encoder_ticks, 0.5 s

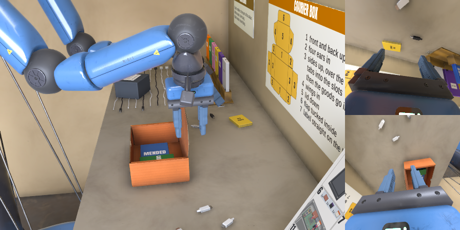R joints 5 32 78 11 -113 -105, 606 -226 192, -3 18 -98, -97 -23 -1, 44. L joints -3 16 81 -14 -66 28, 645 231 92, 51 19 -84, -38 92 -3, 92. Torso joints 719. Base. Camera 683 -981 557, -14 91 -40, 99 12 -6
2108,2415,2938,2171,763,858,44,2010,2225,2965,1893,1294,2372,92,719,0,0,2048

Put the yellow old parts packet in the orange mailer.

2108,2414,2941,2172,761,859,43,1988,2388,2612,1798,1521,2510,92,719,0,0,2048
